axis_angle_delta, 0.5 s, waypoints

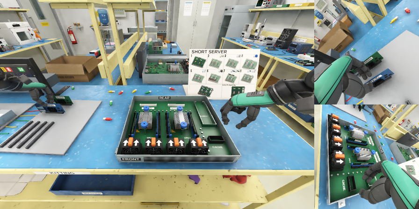R 445 -265 130, -1 0 -100, 64 77 -1, 22, tips 15 28 125, 24 66 125, 6 66 126, -10 40 66, -21 39 59. L 628 553 81, -1 2 -100, -100 4 1, 14, tips 15 -32 124, 23 -61 125, 6 -61 125, -10 -40 66, -21 -39 59. Base. Camera 158 0 434, 79 0 -61, 0 -100 0

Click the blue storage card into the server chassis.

right position: 0.0 0.0 0.0; gripper: 2.3; thumb: 0.0 0.0 0.0; index: 0.0 0.0 0.0; middle: 0.0 0.0 0.0; ring: 0.0 0.0 -0.1; little: -0.1 0.0 0.0
left position: 0.0 -0.1 -1.0; rotation: -0.66 0.36 -0.66 0.3; gripper: 1.1; thumb: 0.0 -0.2 0.0; index: 0.0 0.3 0.0; middle: 0.0 0.2 0.0; ring: 0.0 0.0 0.0; little: 0.0 0.0 0.0
base: 0.0 0.0 0.0
